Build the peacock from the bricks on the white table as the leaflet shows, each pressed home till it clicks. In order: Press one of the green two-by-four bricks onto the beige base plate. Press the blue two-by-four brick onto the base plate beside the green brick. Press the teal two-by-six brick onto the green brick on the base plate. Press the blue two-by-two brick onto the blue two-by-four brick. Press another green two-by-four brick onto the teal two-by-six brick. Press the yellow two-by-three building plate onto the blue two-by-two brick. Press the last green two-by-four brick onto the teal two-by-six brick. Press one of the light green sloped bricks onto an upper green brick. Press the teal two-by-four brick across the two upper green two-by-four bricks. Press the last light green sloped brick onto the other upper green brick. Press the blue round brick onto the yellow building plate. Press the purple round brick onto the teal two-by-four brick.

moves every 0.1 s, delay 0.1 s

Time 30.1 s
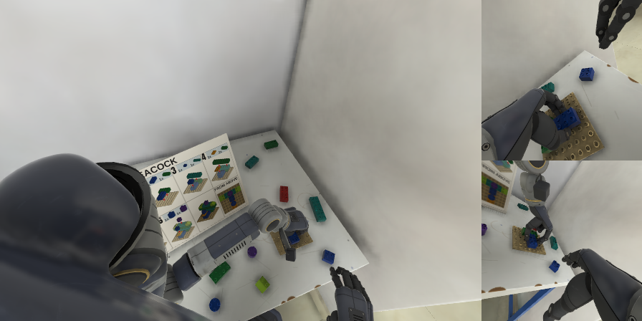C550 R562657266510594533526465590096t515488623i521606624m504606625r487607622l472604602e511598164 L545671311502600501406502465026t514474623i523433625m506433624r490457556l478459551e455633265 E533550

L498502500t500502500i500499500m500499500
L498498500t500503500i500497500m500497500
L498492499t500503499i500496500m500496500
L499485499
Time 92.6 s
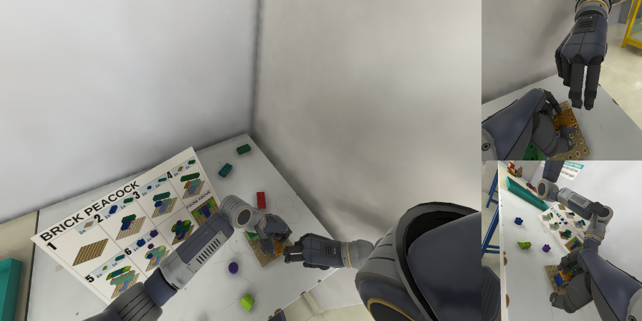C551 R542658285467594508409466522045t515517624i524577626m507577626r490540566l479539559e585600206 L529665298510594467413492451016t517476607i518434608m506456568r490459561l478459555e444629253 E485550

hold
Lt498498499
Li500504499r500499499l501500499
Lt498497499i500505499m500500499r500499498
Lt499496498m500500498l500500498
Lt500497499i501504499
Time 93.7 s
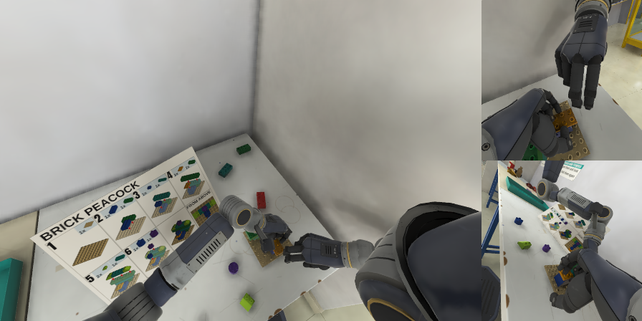C551 R542658285466594508409466522045t515517624i524577626m507577626r490540566l479539559e585600206 L529665298510594467413492451017t517476607i518432608m506456567r490458560l478459555e444629252 E485550

Lt499502500i499495500m500500503r500500502l500500502
Lt500500499m500500505l501502503
Lm500500505
Lr500500502l501501503
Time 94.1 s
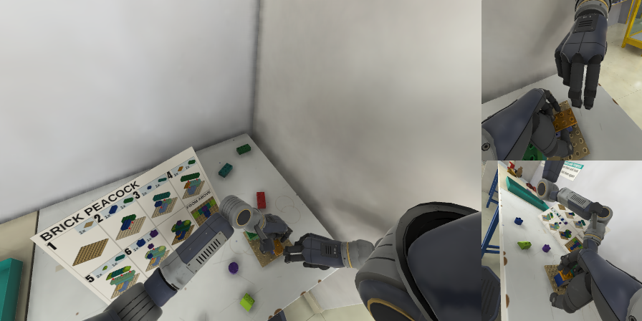C551 R542658285467594508409466522045t515517624i524577626m507577626r490540566l479539559e585600206 L529665298510594467413492451024t516480607i517427608m506456570r490458562l478460556e444629252 E485550

L499498499m500500502l500500502
L499495499r499500502
L499492500i500500499
L500491500r500501501
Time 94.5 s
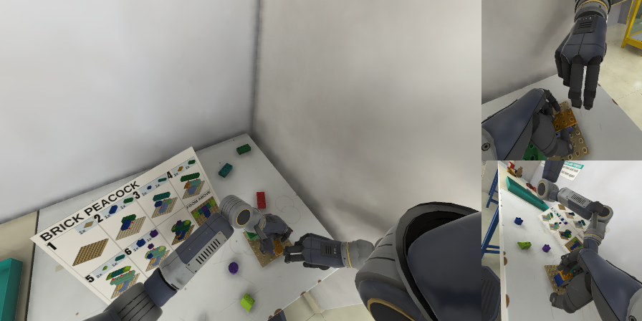C551 R542658285467594508409466522045t515517624i524577626m507577626r490540566l479539559e585600206 L529665298510594467413492451024t517480606i516426608m506456574r490458564l479461559e444629253 E485550

L500492499501500500500t500495500i500505500r500501502
L499496498504501501500t501490500i501510500
L499499498507500502500t500496499i501504499r500501500
L499500499509500503500t500500499i500502500r500501500
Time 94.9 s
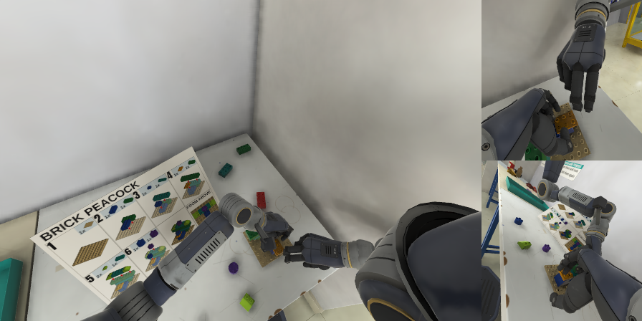C551 R542658285467594508409466522045t515517624i524577626m507577626r490540566l479539559e585600205 L529662298509595469413492451017t517476606i517431608m506456574r490459566l479461559e444629253 E485550

L499502498508500503500t500501500i500503500
L499505498505500501500t500499501
L499507499t500497500
L499508499t500496500
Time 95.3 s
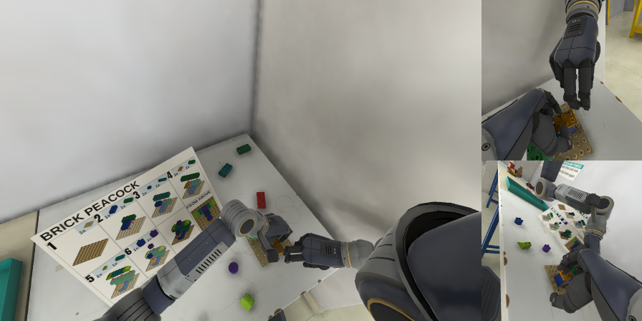C551 R542658285466594508409466522045t515517624i524577626m507577626r490540566l479539559e585600206 L529663298506598479413495450014t517474606i517435608m506456574r490460566l479461559e444630250 E485550

L499507499t500497499i500504499m500500499r500499499
L497509498m500500498r500499498l500500498
L497510498t500497499i501505499m500500497r500500497
Lt500496499m500500497r500500497l501500497
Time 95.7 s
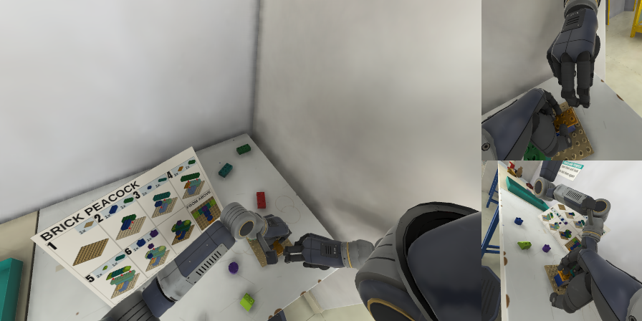C551 R542658285467594508409466522045t515517624i524577626m507577626r490540566l479539559e585600206 L529665299507598480413496450011t517472606i518436607m506456573r490460565l479461559e444630249 E485550

Lt500495499i501506499m500500497r500500497
Lm500500497r500500497l501499498
Lt500495498i501507498m500500497r500500497l500499498
Lt500494498i501508498m500500497l500500498
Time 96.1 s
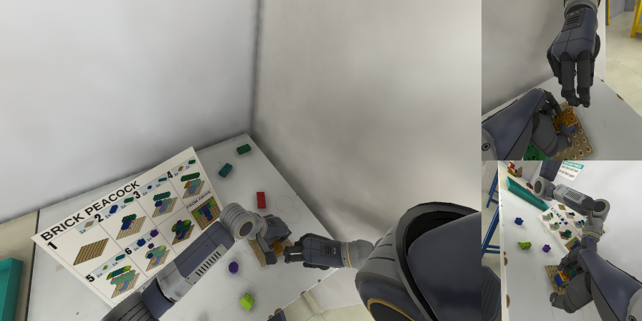C551 R542658285467594508409466522045t515517624i524577626m507577626r490540566l479539559e585600206 L529665299507598481413496450010t518471606i518436606m506456569r490460561l479461556e444630249 E485550

L498506498m500500497r500499497l500499498
L498503498t500495499i501506499
L498501498t500499499i500502499m500500501r500500501l500500501
L498498498t500501500i500499500m500500502
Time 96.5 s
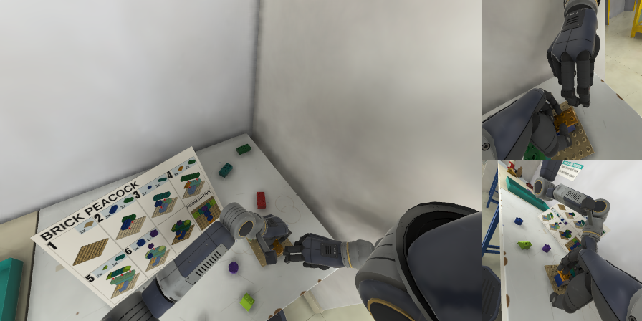C551 R542658285466594508409466522045t515517624i524577626m507577626r490540566l479539559e585600206 L528665299507598480413496450010t517471606i518436607m506456565r490459558l479459553e444630249 E485550

L498491498t500503501i500498500
L497482498501500499500t500501500i500500499
L488477496506501495500t500504500i500496500m500500502r500500501l500500501
L476477492512502491500t498509501i498489501m500500504r500500502l501501502
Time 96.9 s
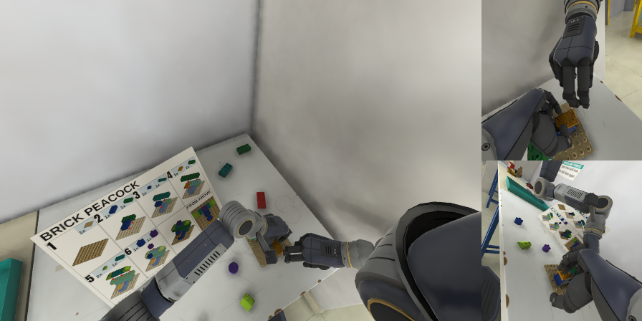C551 R542658285467594508409466522045t515517624i524577626m507577626r490540566l479539559e585600205 L528661298506598480413496450013t517473607i518435607m506456567r490460560l478460555e444630249 E485550

L463485489516503488500i498488501m500500505l501501504
R498499500 L454493488517503487500t498507500m500500504r500500502
R496499509503502500500 L449499487517503488500m500500503r500500502l500500502
R493500520505504499500 L446504488515504491500t501502499r500500502l500500501
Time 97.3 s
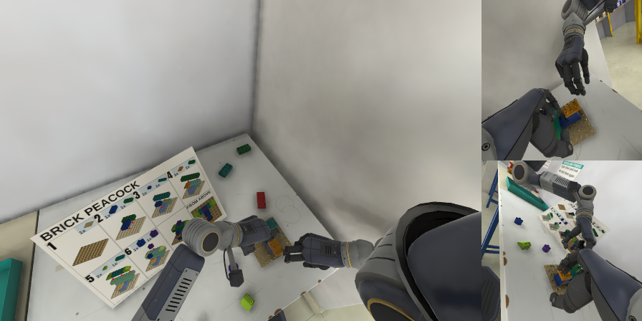C551 R542658286466594508409466522045t515517624i524577626m507577626r490540566l479539559e585600206 L514654295523597501413521455027t515482607i516423607m506456572r490460562l479461558e446633220 E485550

R488499533508507499500 L443507488510504494500t501501500r500500502l500500501
R484497542511510498500 L442507489505504497500r500500502
R482495546513513498500e486518509 L448506490501504499500
R481492547513515498500 L456505492499504501500
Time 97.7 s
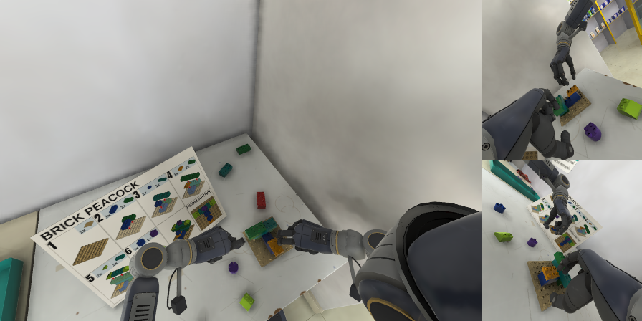C551 R537657300470593522411464527045t515517624i524577626m507577626r490540566l479539559e581607210 L489656291533593516414536464029t516484607i516423607m506456574r490460565l479461559e456628202 E485550

R481490546511517497500 L468503494498502502500
R481489546509519496500 L479501496497501502500
R480487544506519496500 L489500498498501501500
R480485543503519496500
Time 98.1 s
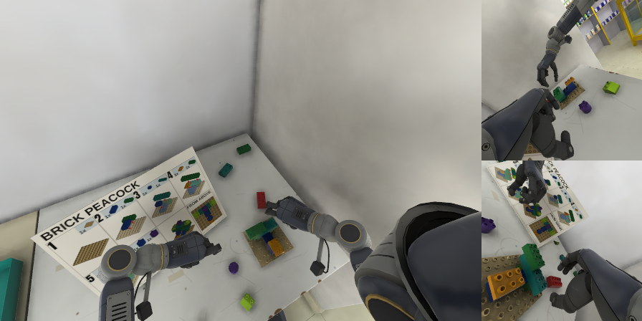C551 R530653321482589543418463543045t515517624i524577626m507577626r490540566l479539559e575615215 L475657288532594513412535466029t516484607i516423607m506456574r490460566l479461559e458629204 E485550

R481484542499518495500
R483485541497517494500
R484486542494516493500
R484487545491517492500
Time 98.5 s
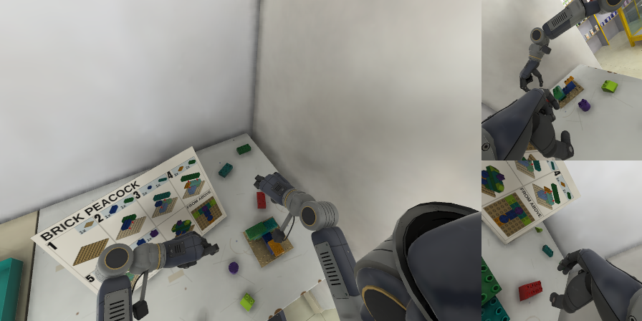C551 R522647340501589545430468564045t515517624i524577626m507577626r490540566l479539559e561628230 L474657287532594512412534466029t516484607i516423607m506456574r490460566l479461559e458629205 E485550

R485488549489517491500
R484489552488515491500
R483490554489512492500
R484492556491509494500
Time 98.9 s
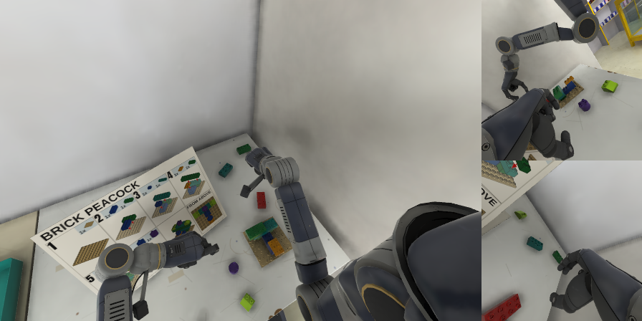C551 R516643361521594527445489583045t515517624i524577626m507577626r490540566l479539559e543633263 L474657287532594512412534466029t516484607i516423607m506456574r490460566l479461559e458629205 E485550

R485495557495505497500
R486500557
R487506555501500500500
R489512552
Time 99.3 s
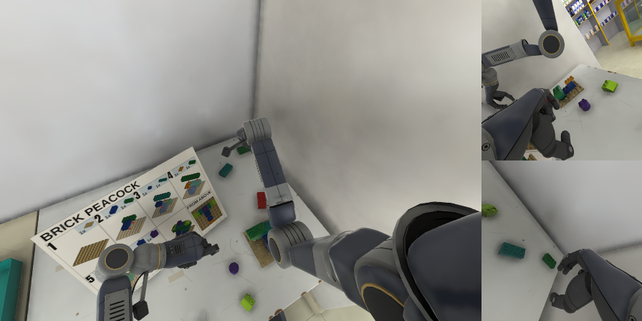C551 R509641385529594515452501588045t515517624i524577626m507577626r490540566l479539559e531623289 L475657287532594512412534466029t516484607i516423607m506456574r490460566l479461559e458629204 E485550

R490518545
R492523536
R493526526
R496527517
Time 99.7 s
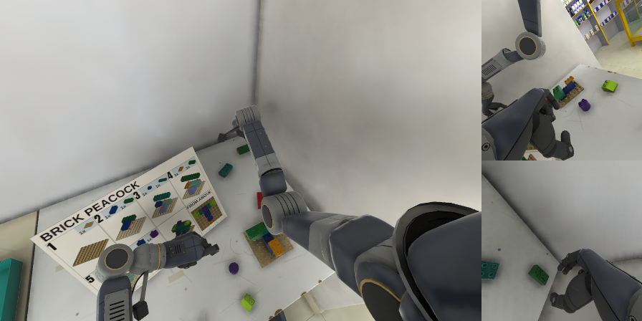C551 R505649405530594515453501588045t515517624i524577626m507577626r490540566l479539559e527612303 L474657287532594512412534466029t516484607i516423607m506456574r490460566l479461559e458629204 E485550

R498526509
R499523504
R500517501
R500512499
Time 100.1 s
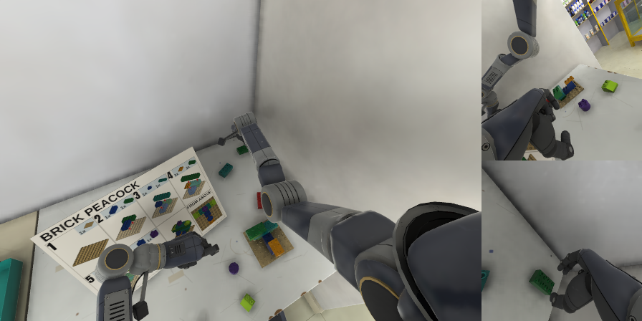C551 R503660411529594516452500588045t515517624i524577626m507577626r490540566l479539559e527608307 L474657287532594512412534466029t516484607i516423607m506456574r490460566l479461559e458629204 E485550

R500507498
hold
R501500499
hold
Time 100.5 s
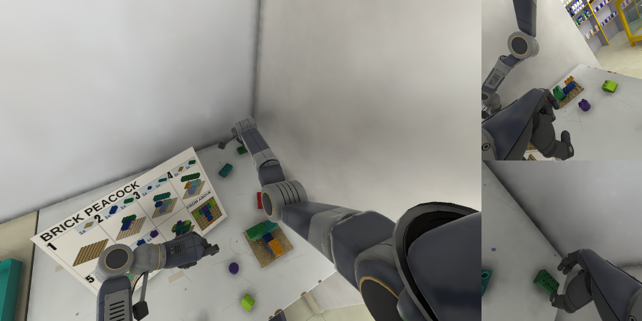C551 R503663411529594516452500588045t515517624i524577626m507577626r490540566l479539559e527608307 L475657287532594512412534466029t516484607i516423607m506456574r490460566l479461559e458629204 E485550

hold
hold
hold
R500498498 L501500499
hold
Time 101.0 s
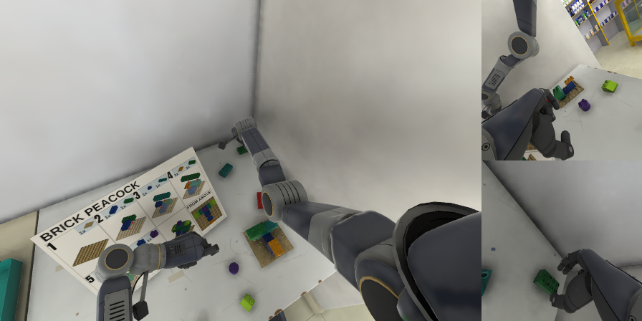C551 R503663411529594516452500588045t515517624i524577626m507577626r490540566l479539559e527608307 L475657287532594512412534466029t516484607i516423607m506456574r490460566l479461559e458629204 E485550

hold
R500499499
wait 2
R500504498
R499510497i500499499m500499499
R499514497t500501501i500499500m500499500
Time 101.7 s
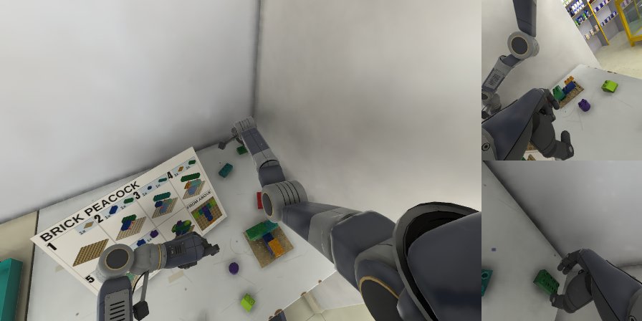C551 R503664411529594516452500588045t515517624i524577626m507577626r490540566l479539559e527608307 L475657287532594512412534466029t516484607i516423607m506456574r490460566l479461559e458629204 E485550

R500515498500500499500t500503500i500496500m500496500
R501512499t500505500i500496500m500495500
R500508499t500505500i500495500m500495500
R500504499t500504500i500495500m500495500
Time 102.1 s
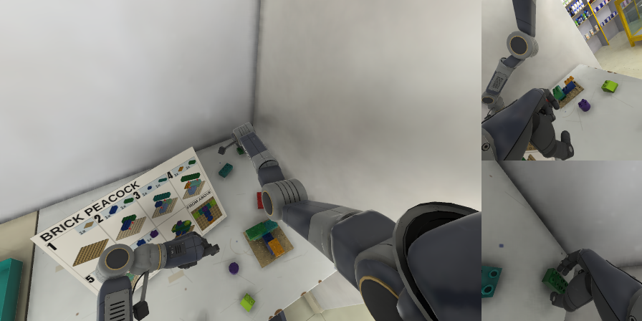C551 R503670410530594516452500588039t515519624i523574625m507573625r490540566l479539559e527608308 L475657287532594512412534466029t516484607i516423607m506456574r490460566l479461559e458629204 E485550

R500502499t500504500i500495500m500495500
Rt500504500i500495500m500495500
Rt500504500i500495500m500495500
Rt500503499i500498499m500498499
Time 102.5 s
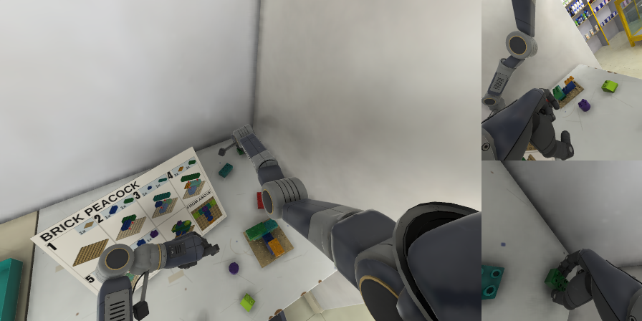C551 R503672411530594516452500588029t515523625i524568626m507568626r490540566l479539559e527607309 L475657287532594512412534466029t516484607i516423607m506456574r490460566l479461559e458629204 E485550

Rt501514496i499494498m499494497r500500498l500500499
Rt502524493i499490497m499490496r500500497l501500497
Rt502527491i498488496m499488495
Rr500500497
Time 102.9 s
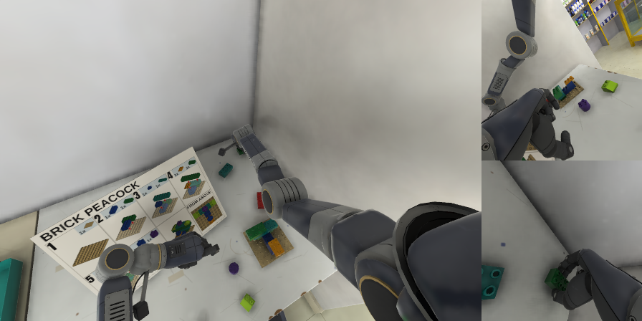C551 R503672411530594516452500588026t515525624i524567625m506567625r490540564l479539558e527607309 L475657287532594512412534466029t516484607i516423607m506456574r490460566l479461559e458629204 E485550

Rt502526492i498487496m500487495r500500497l501500498
R501498499l500500498
R501491499r500500497l500500498
R501483497l500500498
R503478487r500500497l500501498
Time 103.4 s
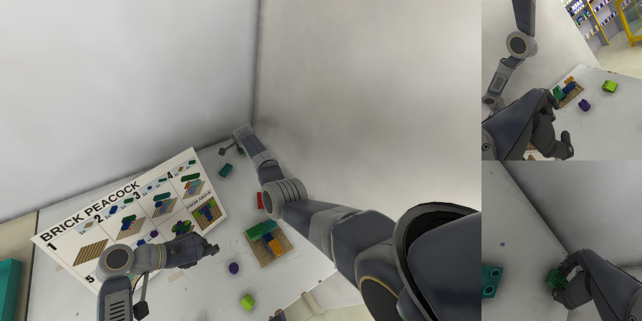C551 R503671411530594516452500588026t515526624i523567625m507567625r490540561l479539555e527608308 L475657287532594512412534466029t516484607i516423607m506456574r490460566l479461559e458629204 E485550

R506477474
R510477464
R512479455r500501498l500501498
R514481448499499500500
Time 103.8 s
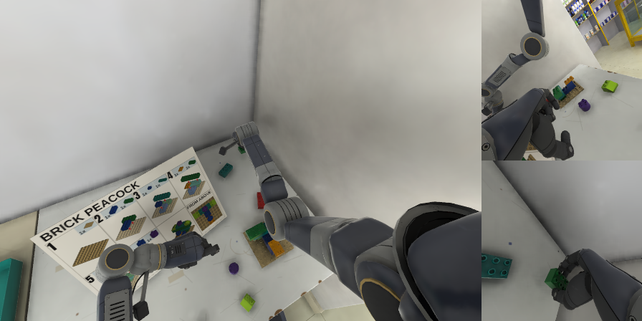C551 R505661401530594516452500588026t515526624i523567625m507567625r490540558l479540553e529618297 L475657287532594512412534466029t516484607i516423607m506456574r490460566l479461559e458629204 E485550

R515483444
R515484442r499501499l500501499
R515486442
R515487442499499500500
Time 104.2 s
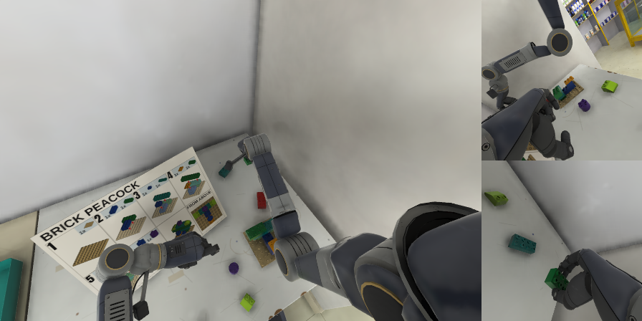C551 R512653378529594517451500587026t515526624i523567625m507567625r490541556l478541551e536629279 L475657287532594512412534466029t516484607i516423607m506456574r490460566l479461559e458629204 E485550

R516489442r500502500
R515490441
R515491441
R515493443
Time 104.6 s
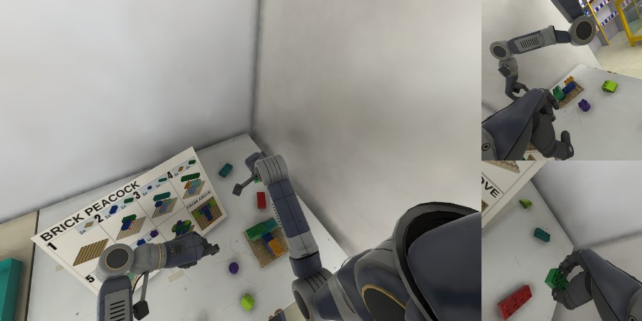C551 R518648352529594517450500587026t515526624i523567625m507567625r490543556l478542550e546633259 L475658287532594512412534466029t516484607i516423607m506456574r490460566l479461559e458629205 E485550

R515496446499499500500
R513498450
R511501455
R509507463e531482464
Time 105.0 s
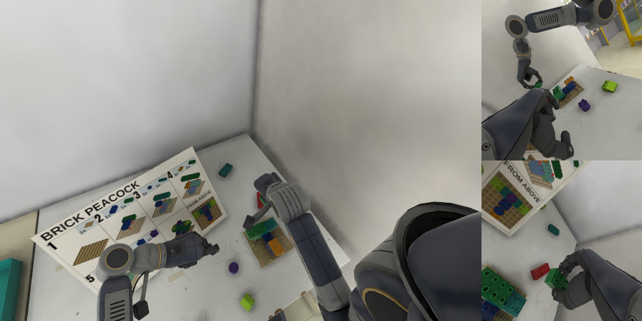C551 R524645329528594517449500586026t515526624i523567625m507567625r490543556l478542550e558631238 L475658287532594512412534466029t516484607i516423607m506456574r490460566l479461559e458629205 E485550

R506516475e526483473
R504521487500500499500e516488481
R501522495
R500518499
